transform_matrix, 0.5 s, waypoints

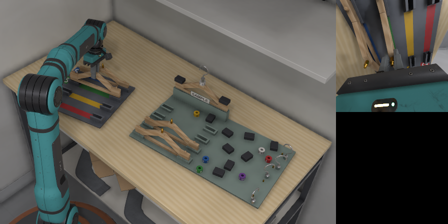R 627 182 99, -15 1 -99, -99 -1 15, 11. Camera -612 -798 1376, 65 32 -69, 46 -89 3
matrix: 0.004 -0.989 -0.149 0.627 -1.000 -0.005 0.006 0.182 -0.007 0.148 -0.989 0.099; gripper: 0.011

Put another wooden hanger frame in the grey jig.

matrix: 0.004 -1.000 -0.003 0.617 -1.000 -0.004 0.008 0.182 -0.008 0.003 -1.000 0.086; gripper: 0.000
